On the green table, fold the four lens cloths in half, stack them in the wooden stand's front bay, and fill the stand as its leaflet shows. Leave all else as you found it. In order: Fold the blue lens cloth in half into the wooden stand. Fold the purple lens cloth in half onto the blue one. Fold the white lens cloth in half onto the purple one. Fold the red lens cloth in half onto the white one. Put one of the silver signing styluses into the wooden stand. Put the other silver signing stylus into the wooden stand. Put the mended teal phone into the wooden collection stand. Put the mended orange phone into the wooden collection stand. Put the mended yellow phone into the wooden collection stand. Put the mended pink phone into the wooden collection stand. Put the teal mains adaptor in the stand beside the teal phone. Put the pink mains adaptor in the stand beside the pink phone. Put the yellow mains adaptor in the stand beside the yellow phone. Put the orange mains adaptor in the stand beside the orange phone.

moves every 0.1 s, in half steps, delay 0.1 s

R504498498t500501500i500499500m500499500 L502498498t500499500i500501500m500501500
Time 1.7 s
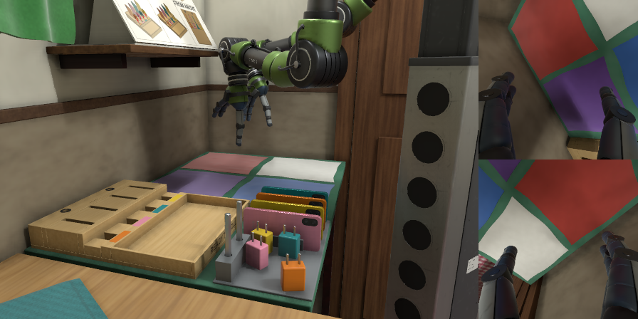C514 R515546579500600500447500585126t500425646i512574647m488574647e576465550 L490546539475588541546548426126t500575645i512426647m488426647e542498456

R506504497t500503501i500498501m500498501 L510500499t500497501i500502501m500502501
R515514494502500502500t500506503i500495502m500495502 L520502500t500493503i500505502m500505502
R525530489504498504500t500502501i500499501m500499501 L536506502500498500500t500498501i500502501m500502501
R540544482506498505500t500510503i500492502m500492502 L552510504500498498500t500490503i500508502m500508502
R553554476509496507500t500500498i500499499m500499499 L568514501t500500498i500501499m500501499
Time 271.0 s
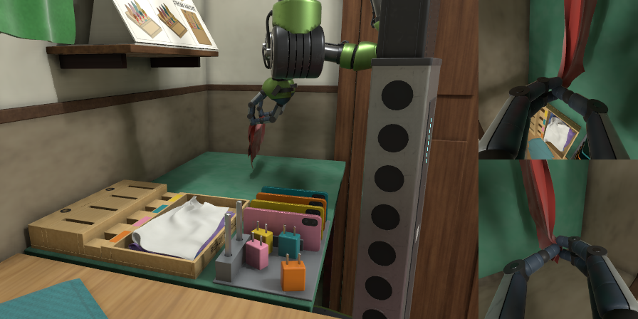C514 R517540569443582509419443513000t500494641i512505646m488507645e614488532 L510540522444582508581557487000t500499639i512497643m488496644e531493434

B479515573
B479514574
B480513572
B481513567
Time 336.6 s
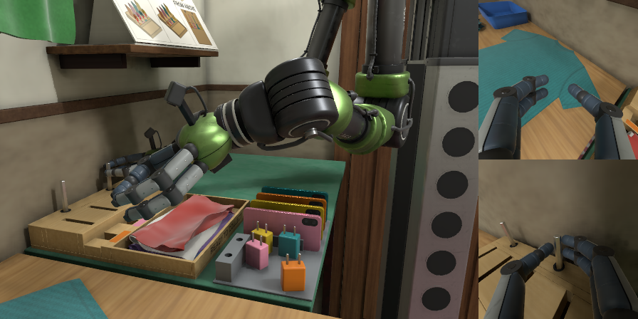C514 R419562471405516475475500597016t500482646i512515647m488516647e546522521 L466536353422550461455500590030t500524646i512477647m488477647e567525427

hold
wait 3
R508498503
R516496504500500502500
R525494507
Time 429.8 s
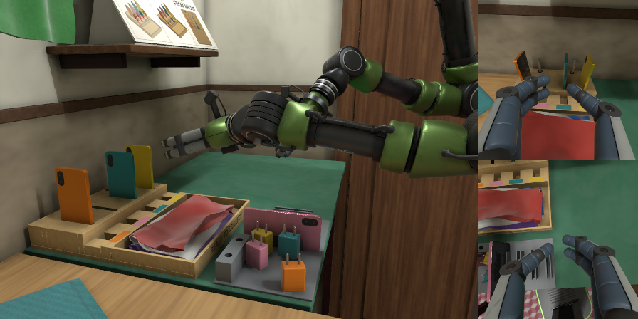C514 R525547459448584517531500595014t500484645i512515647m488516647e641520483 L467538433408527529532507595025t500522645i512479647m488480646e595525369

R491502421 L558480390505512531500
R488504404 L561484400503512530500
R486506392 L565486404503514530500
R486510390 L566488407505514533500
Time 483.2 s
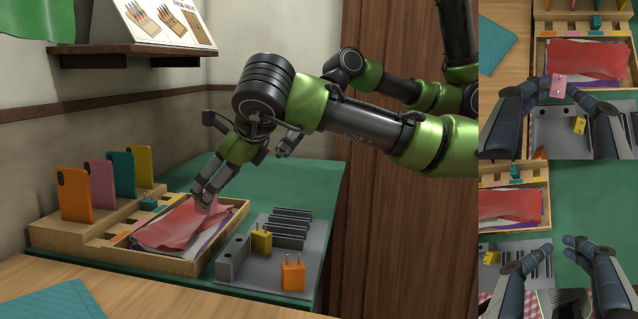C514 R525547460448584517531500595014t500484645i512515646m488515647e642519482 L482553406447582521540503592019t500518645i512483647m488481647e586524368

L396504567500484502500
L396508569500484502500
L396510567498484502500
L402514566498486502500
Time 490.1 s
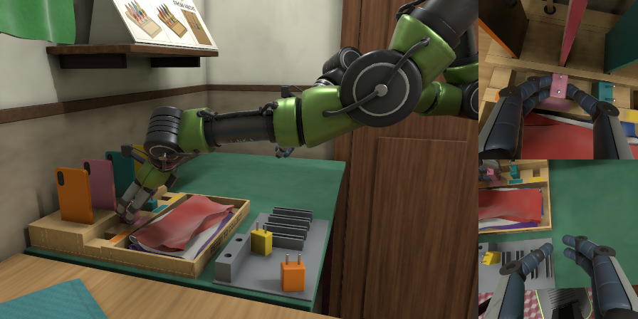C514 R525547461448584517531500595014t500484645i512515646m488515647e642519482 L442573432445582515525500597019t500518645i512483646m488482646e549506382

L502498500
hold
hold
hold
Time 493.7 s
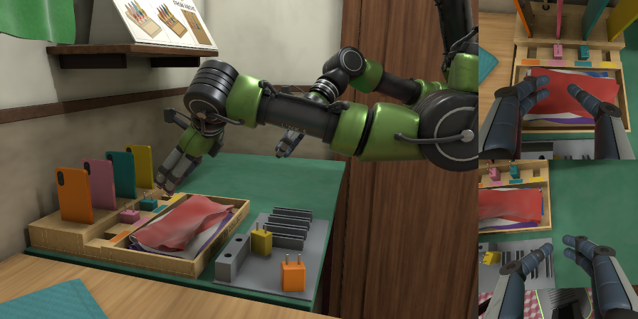C514 R525547461448584517531500595014t500484645i512515646m488515647e642519482 L471554421448582523541500591027t500523645i512478647m488479646e576521373

L619500459500524498500
L619506459500524500500
L619514459500524500500
L617522460500522498500
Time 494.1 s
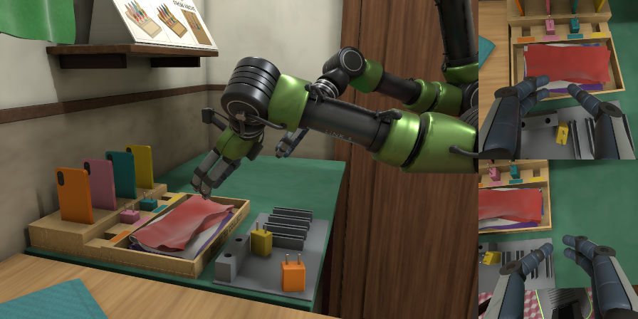C514 R525547460448584517531500595014t500484645i512515646m488515647e642519482 L490554415452582530553500585027t500523645i512478647m488479646e591525368

L607526463498518498500
L594530468498512498500
L575534476
L558536480500504500500
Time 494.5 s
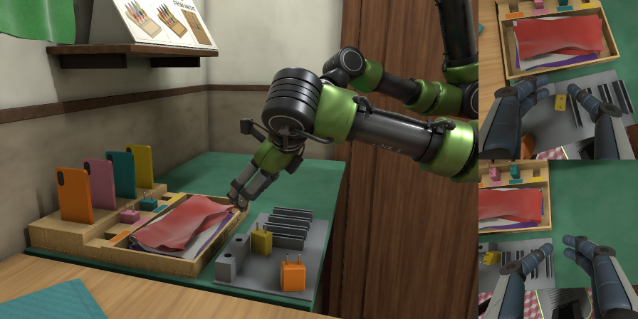C514 R525547460448584517531500595014t500484645i512515646m488515647e642519482 L506559409455583533559500581027t500523645i512478647m488479646e605525366

L542532486
L527526491
L517516496
hold
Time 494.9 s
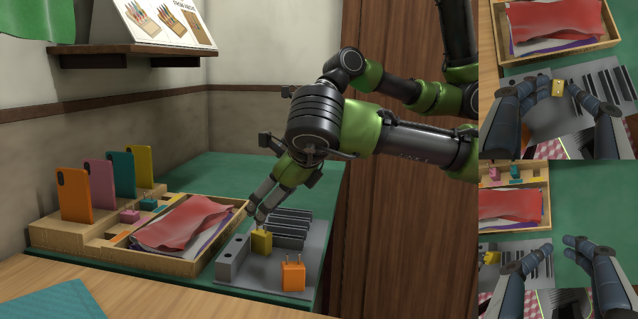C514 R525547460448584517531500595014t500484645i512515646m488515647e642519482 L511564407455583534560500580027t500523645i512478647m488479646e611525365

hold
hold
hold
L502500500
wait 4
L502502500
L502506500
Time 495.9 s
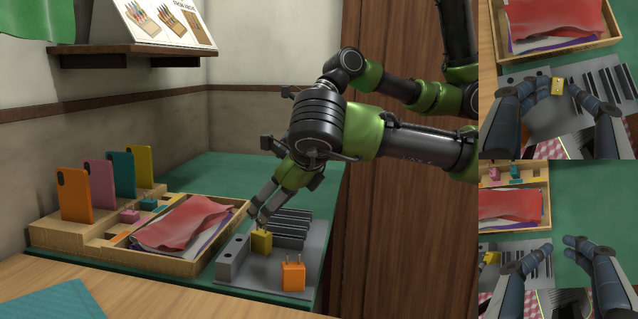C514 R525547460448584517531500595014t500484645i512515646m488515647e642519482 L511564407455583534560500580027t500523645i512478647m488479646e611525365

L500510500
L500512500
L500514500
L502514500
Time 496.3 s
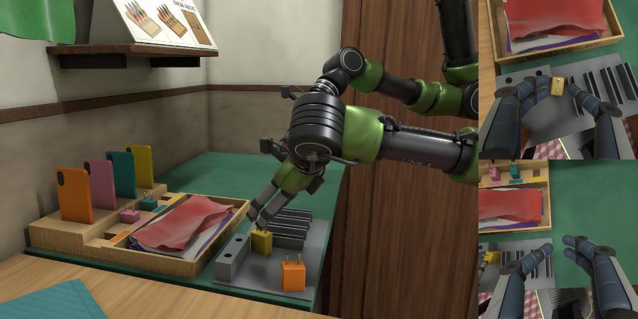C514 R525547460448584517531500595014t500484645i512515646m488515647e642519482 L511566407455583534560500580027t500523645i512478647m488479646e611525365

L502514500
L502514500
L502514500
L502514500
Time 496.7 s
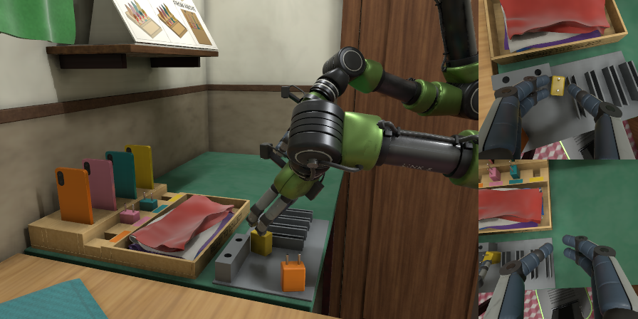C514 R525547460448584517531500595014t500484645i512515646m488515647e642519482 L511569407455583534560500580027t500523645i512478647m488479646e611525365

L502514500
L502514500
L500516500
L500516500
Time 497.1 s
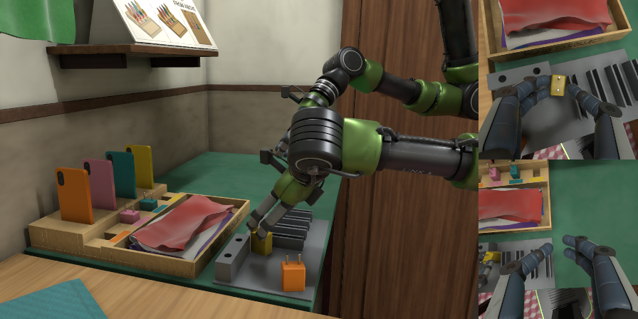C514 R525547460448584517531500595014t500484645i512515646m488515647e642519482 L511571408455583534560500580027t500523645i512478647m488479646e612525365

L500514498
L502514498
L502514500
L502512500
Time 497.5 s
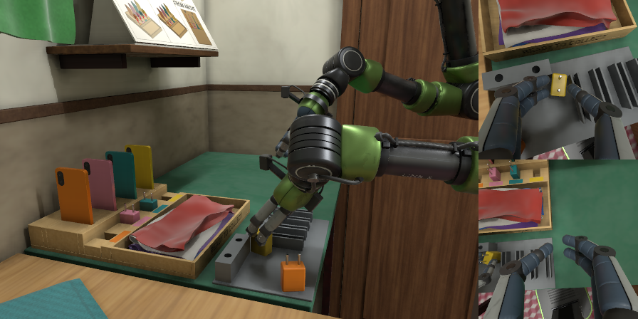C514 R525547460448584517531500595014t500484645i512515646m488515647e642519482 L511574407455583534560500580027t500523645i512478647m488479646e611525365

hold
hold
hold
L502500500t500497500i500503500m500502500
Lt500495500i500505500m500504500
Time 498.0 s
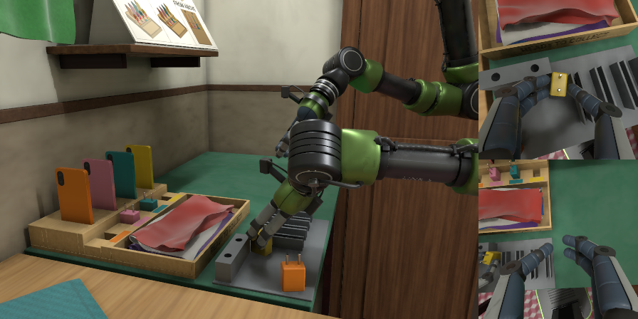C514 R525547460448584517531500595014t500484645i512515646m488515647e642519482 L511575407455583534560500580026t500522645i512479646m488479646e611525365

hold
Lt500498500i500505500m500504500
Lt500497499i500502499m500501500
Lt500491497i500506498m500505498
Lt500486494i500510496m500509496
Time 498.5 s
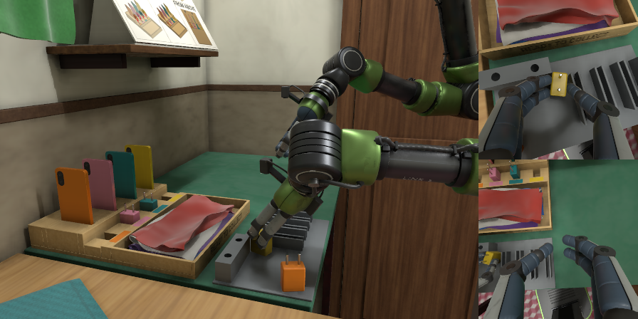C514 R525547460448584517531500595014t500484645i512515646m488515647e642519482 L511575407455583534560500580021t500519646i512482647m488481647e611525365

Lt500485494i500511496m500511496
Li500512496m500511496
hold
hold
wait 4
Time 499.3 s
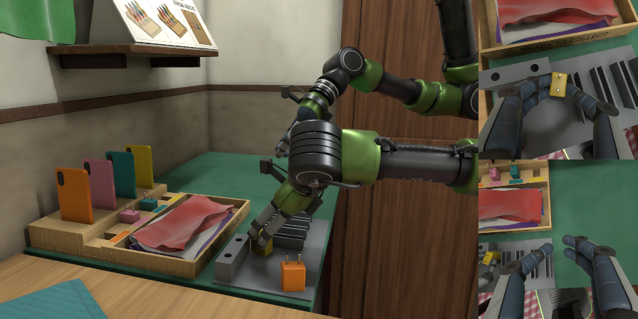C514 R525547460448584517531500595014t500484645i512515646m488515647e642519482 L511575407455583534560500580019t500518645i512482646m488482646e611525365

hold
L502492498
L502484498
L504472498
L504460500
L502446502
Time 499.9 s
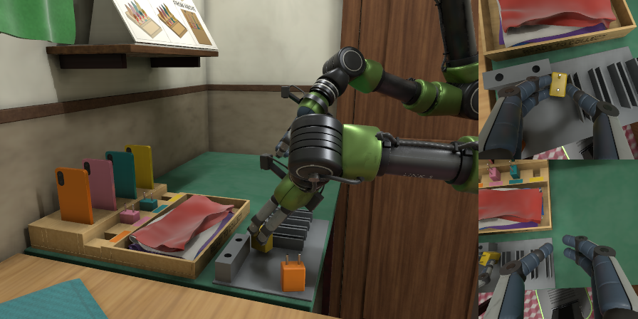C514 R525547460448584517531500595014t500484645i512515646m488515647e642519482 L512571407455583534560500580019t500518645i512482646m488482646e612525365

L497434506500498500500
L486426515500494500500
L475424525500488500500
L461436540500486500500
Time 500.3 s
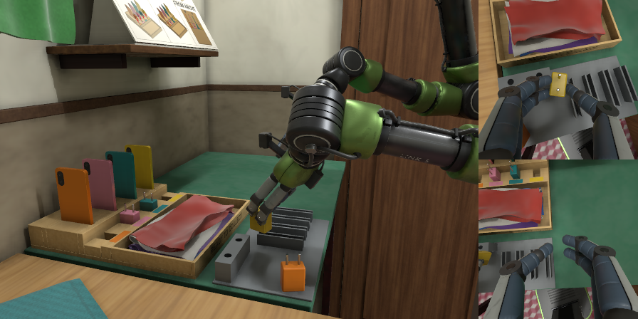C514 R525547460448584517531500595014t500484645i512515646m488515647e642519482 L510560409454583532558500582019t500518645i512482646m488482646e610525365

L452452551500482502500
L439466566500480502500
L427474579500480502500
L418480590500478502500
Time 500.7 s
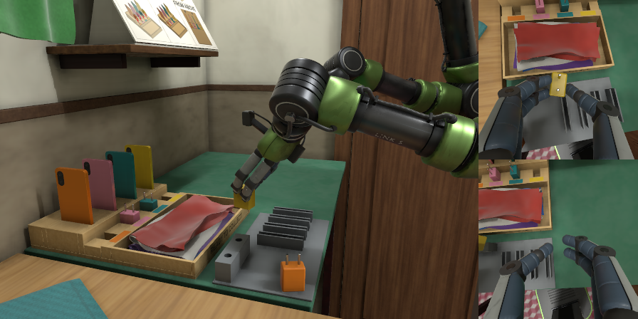C514 R525547460448584517531500595014t500484645i512515646m488515647e642519482 L500554419451583527549501587019t500518645i512482646m488482646e601525367

L413484595500480502500
L413490595500480502500
L413494593502484504500
L413498593502486504500
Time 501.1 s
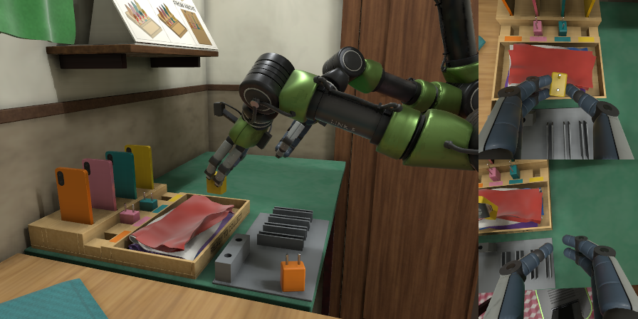C514 R525547461448584517531500595014t500484645i512515646m488515647e642519482 L486552434448583521539502592019t500518645i512482646m488482646e586523373

L413502593500486502500
L414506591500488502500
L414510591500488502500
L418514586500490502500
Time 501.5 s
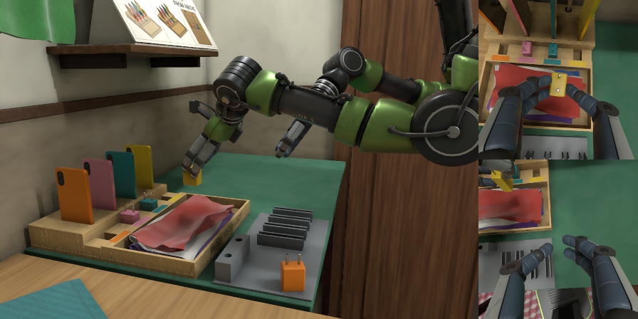C514 R525547461448584517531500595014t500484645i512515646m488515647e642519482 L472553449446582517532502595019t500518645i512482646m488482646e572518383

L423516580
L434520569500496502500
L443524558
L457530544
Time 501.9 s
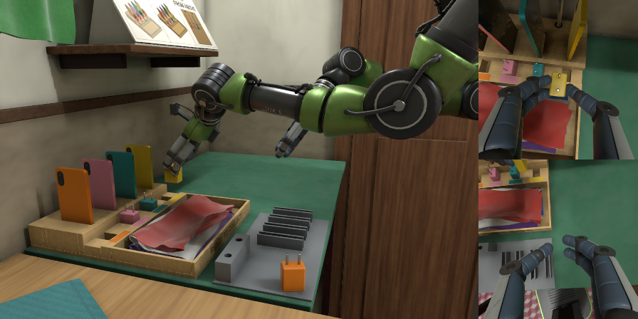C514 R525547461448584517531500595014t500484645i512515646m488515647e642519482 L460557461445582515529502596019t500518645i512482646m488482646e560511392

L466532533
L478528522
L484522514502500500500
L493514507
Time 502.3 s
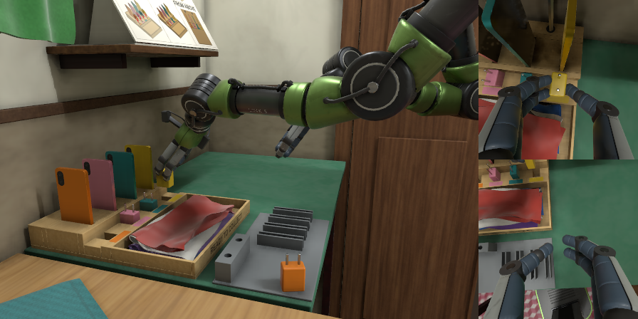C514 R525547461448584517531500595014t500484645i512515646m488515647e642519482 L455561466445582515529503596019t500518645i512482646m488482646e554506396

Li500513495m500512496
hold
hold
hold
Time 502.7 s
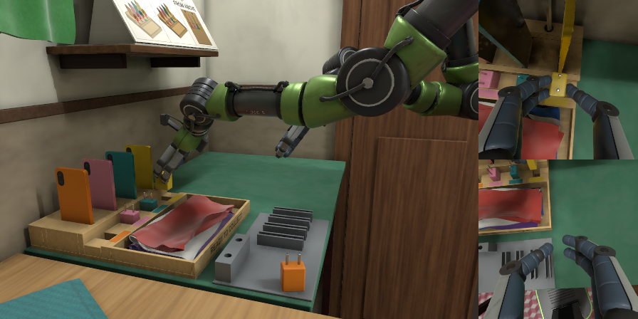C514 R525547461448584517531500595014t500484645i512515646m488515647e642519482 L454562467445582515529502596019t500518645i512482646m488482646e554505397

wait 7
L500500500
hold
L500502500
L502506498
L502510498
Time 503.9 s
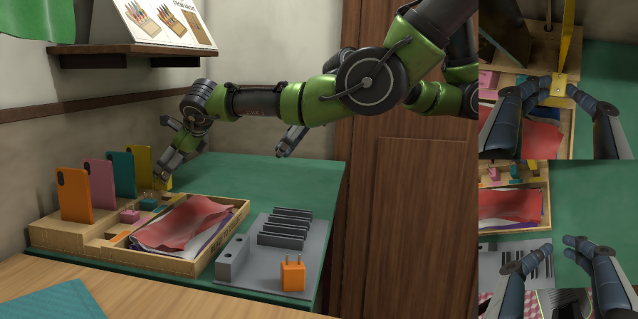C514 R525547461448584517531500595014t500484645i512515646m488515647e642519482 L454563467445582515529502596019t500518645i512482646m488482646e553505397

L502512498
L502512498
L502498498t500488496
hold
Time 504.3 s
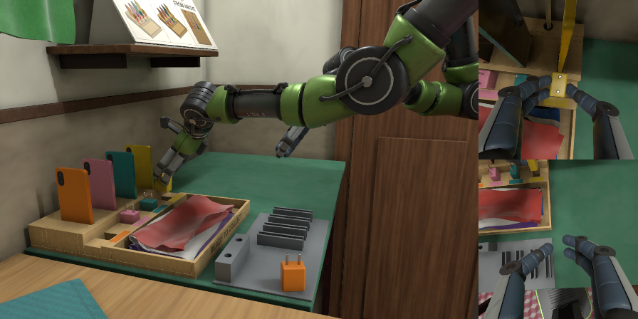C514 R525547461448584517531500595014t500484645i512515646m488515647e642519482 L454564467444582515529502596019t500518645i512482646m488482646e553505397

hold
hold
hold
hold
hold
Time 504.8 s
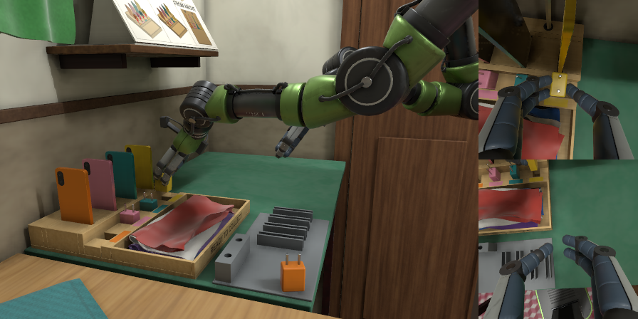C514 R525547461448584517531500595014t500484645i512515646m488515647e642519482 L454564467444582515529502596019t500518645i512483646m488482646e553505397

hold
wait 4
L502496498500500498500
L502494498
L502492498499500494500
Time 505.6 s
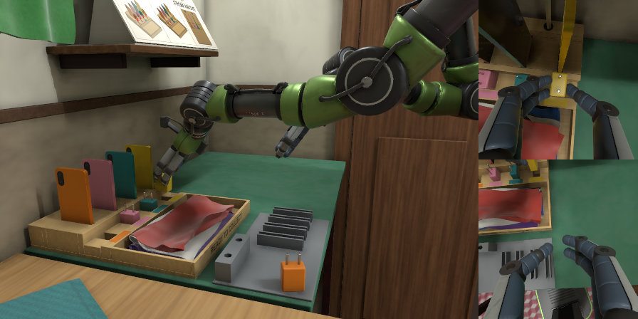C514 R525547461448584517531500595014t500484645i512515646m488515647e642519482 L454564467445582515529502596019t500518645i512483646m488482646e553505397

L502492498499500492500
L502492498497500490500
L502492498497500488500
L502496498497500490500
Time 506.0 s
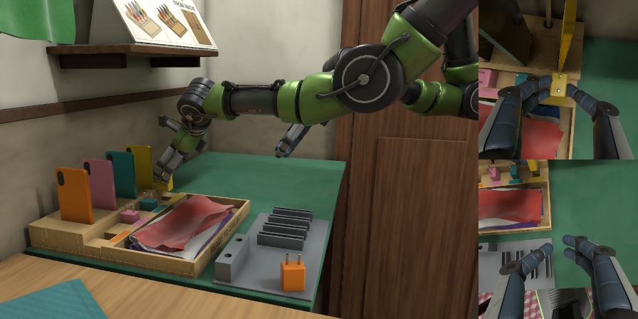C514 R525547461448584517531500595014t500484645i512515646m488515647e642519482 L455563467449585514529501596019t500518645i512483646m488482646e551503398

L502502498
L502506498
L502508498
L502512498
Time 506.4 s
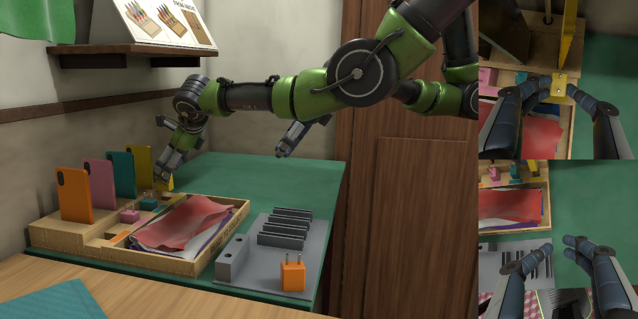C514 R525547461448584517531500595014t500484645i512515646m488515647e642519482 L455564467452587513529501596019t500518645i512483646m488482646e550502398

L502512498
L502510498
hold
hold
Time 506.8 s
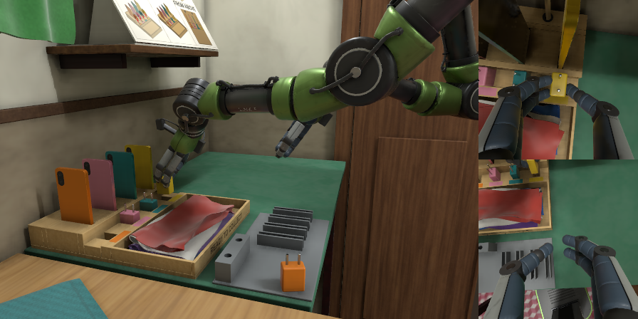C514 R525547461448584517531500595014t500484645i512515646m488515647e642519482 L455566467452587513529501596019t500518645i512483646m488482646e549501399

hold
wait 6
L502498498502500502500
L500498498502500504500
L500500498503500506500
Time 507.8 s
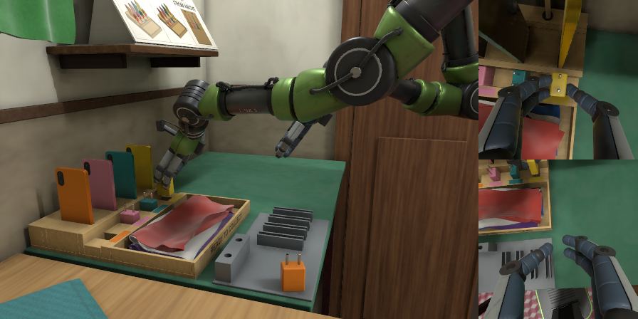C514 R525547461448584517531500595014t500484645i512515646m488515647e642519482 L455566467452586514529501596019t500518645i512483646m488482646e550502398

L500502500503500508500
L500504500
L500506498
L502508498
